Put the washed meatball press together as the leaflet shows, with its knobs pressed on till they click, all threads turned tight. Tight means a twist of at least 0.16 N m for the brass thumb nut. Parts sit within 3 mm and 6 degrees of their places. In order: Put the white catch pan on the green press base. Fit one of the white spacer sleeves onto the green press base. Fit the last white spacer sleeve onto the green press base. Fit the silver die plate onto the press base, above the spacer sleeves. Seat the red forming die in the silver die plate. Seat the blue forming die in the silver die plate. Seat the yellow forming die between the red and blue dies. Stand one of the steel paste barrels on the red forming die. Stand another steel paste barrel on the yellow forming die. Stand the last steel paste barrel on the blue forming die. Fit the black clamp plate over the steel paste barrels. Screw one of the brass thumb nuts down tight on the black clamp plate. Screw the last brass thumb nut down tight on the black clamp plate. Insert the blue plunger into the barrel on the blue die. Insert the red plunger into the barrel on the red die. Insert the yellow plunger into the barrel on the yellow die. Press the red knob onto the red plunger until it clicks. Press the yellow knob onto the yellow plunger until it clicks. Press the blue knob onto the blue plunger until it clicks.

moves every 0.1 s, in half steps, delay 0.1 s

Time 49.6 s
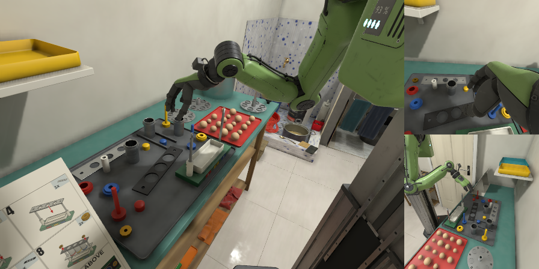C533 R487575395468593480444498583039t515520625i524574626m506573625r490540566e583558405

hold
R478514507503496498500
R458528517506494495500
R439542522510490493500
R428548525511486491500
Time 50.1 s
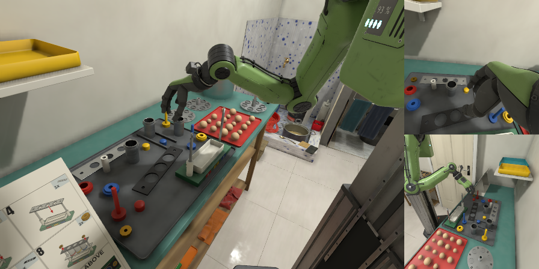C533 R482579397470594482441497581039t515520625i524574626m506573625r490540566e580559404

R418554525511484491500
R415556525510482490500
R413558519511480489500
R413558511511476489500
R411556503511474489500
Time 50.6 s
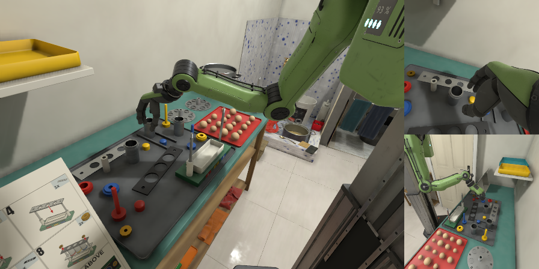C533 R461594402482598487429496570039t515520625i524574626m506573625r490540566e562562395

R412554494511472489500
R414550483511468489500
R420546475511468491500
R430538468510468493500
R440530465508472494500
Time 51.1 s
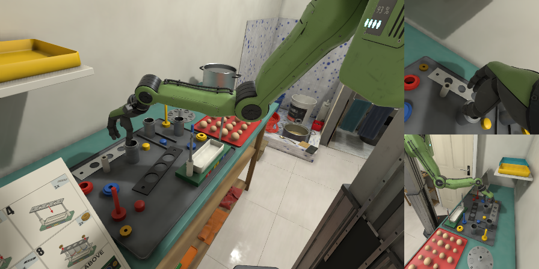C533 R439607399495600494412498548039t515520625i524574626m506573625r490540566e539559385

R450522465508474494500
R460516468508478497500
R469510473506482498500
R479508479504486499500
R487504487
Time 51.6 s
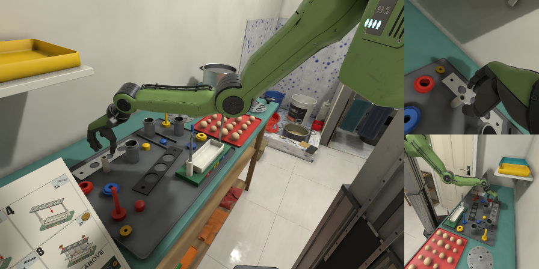C533 R428612390500600500404500528039t515520625i524574626m506573625r490540566e524552378

hold
R500500500500500500500
hold
R500502500
R502514499
R502526499
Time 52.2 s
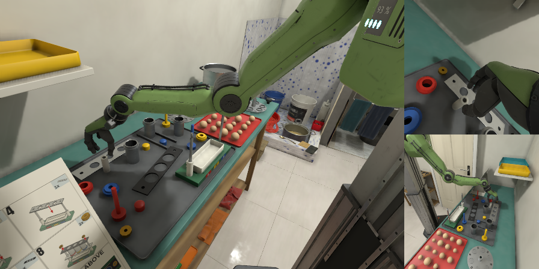C533 R427613390500600500404500527039t515520625i524574626m506573625r490540566e523552378

R502536499500498500500
R500534500
R500530500
R500522500
R500512500
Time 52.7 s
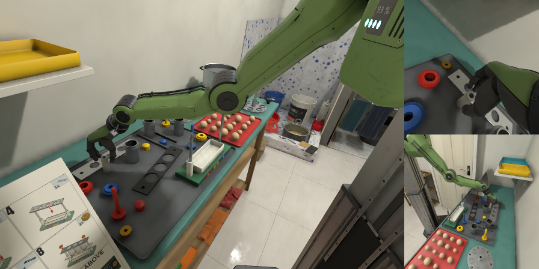C533 R428621390500600500403500526039t515520625i524574626m506573625r490540566e521550377

hold
hold
hold
Rt500506500i500493500m500495500
hold
Ri500493499m500495500
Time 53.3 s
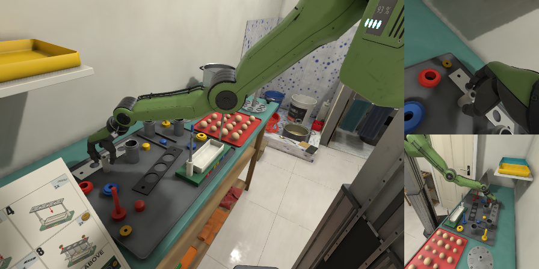C533 R428622390500600500403500526033t515522625i524570626m506571625r490540566e520550377

Rt500505500i499493499m500495500
Rt500505500i500494500m500495500
Rt500505500m500495500
Rt500505500i500495500m500495500
Rt500505500i500494500m500495500
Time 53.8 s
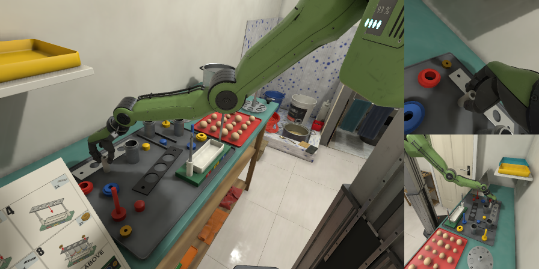C533 R428622390500600500403500526018t515529625i524562626m506563625r490540566e520550377

Rt500500499i499499499m500495500
Rt500506498i499497499m500498499
Rt501516495i498493497m500496497r500500498
Rt502524493i498490497m499493496r500500497
Rt502518495i499491497m499493497
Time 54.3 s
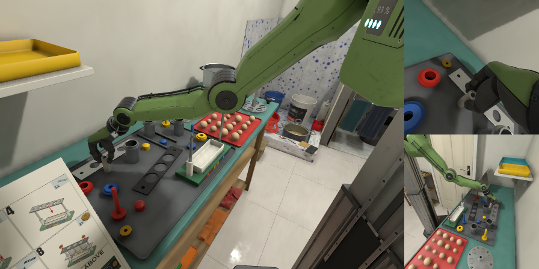C533 R428622390500600500403500526014t515531624i524560626m506561625r490540565e520550377

Rr500500497
Ri498490497r500500497
Rm500492496
Rt503517494r500500497
R500490500t503518494i498489496m500491496
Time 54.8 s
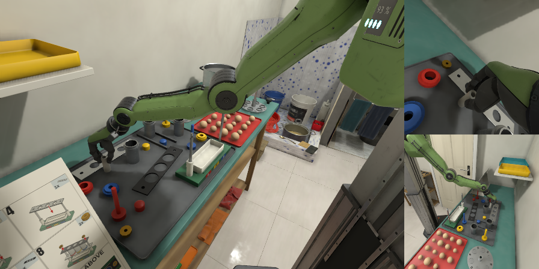C533 R428622390500600500403500526014t515532624i524560626m506561625r490540561e520550377

R500474500r500501497
R500454500500502500500t502519494
R500434500t502520493r500501498
R511424511499508498500r500501498
R526422530498516497500i498489496
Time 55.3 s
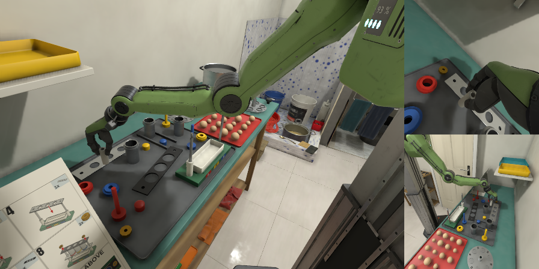C533 R428611390500600500404500527013t515532624i524560626m506561625r490541557e523552377

R545428546496524495500t503523492i498488496m500490496r500501499
R557432555496530495500
R567440554498532497500r500501500
R572442551498532497500t503522492i498488495m499489495
R577440541499532496500
